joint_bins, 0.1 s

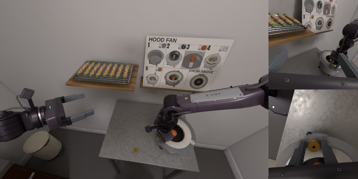R joints 99 36 -125 116 -60 -6 -123, 380 -147 156, 0 0 -100, 94 33 0, 34. L joints -19 34 45 141 -72 18 -110, 393 196 446, 56 -80 -22, -79 -60 14, 110. Torso joints 919. Base. Head 0 44. Camera 137 2 774, 72 0 -70, 0 -100 0

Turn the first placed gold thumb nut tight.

130 127 126 128 130 129 107 1 128 128 128 128 128 128 128 255 128 128 128 128 128 128
